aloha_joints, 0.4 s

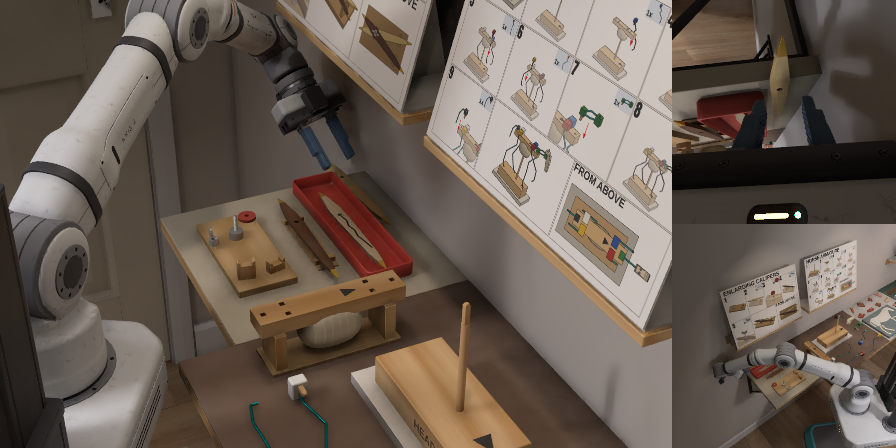R joints 15 62 60 -40 86 -39, 633 -298 897, -49 -53 -69, 64 -76 13, 36. Torso joints 488. Base. Camera -977 -483 1802, 84 10 -54, 11 -99 -1
[0.256, 1.082, 1.041, -0.698, 1.501, -0.673, 0.33, 0.488, 0.000, 0.000, 0.000]

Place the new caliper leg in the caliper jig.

[0.255, 1.188, 0.863, -0.678, 1.673, -0.810, 0.33, 0.488, 0.000, 0.000, 0.000]
